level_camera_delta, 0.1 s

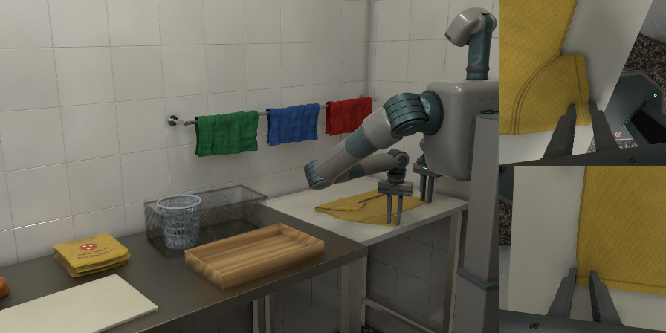R 790 696 2145, 0 100 1, -59 -1 81, 23. L 564 696 1867, -1 100 1, 91 1 -41, 24. Base. Camera 710, -1 24 97, 100 2 0

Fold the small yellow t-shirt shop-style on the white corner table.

R498504501500499499497 L497503501500500499496 B500500500
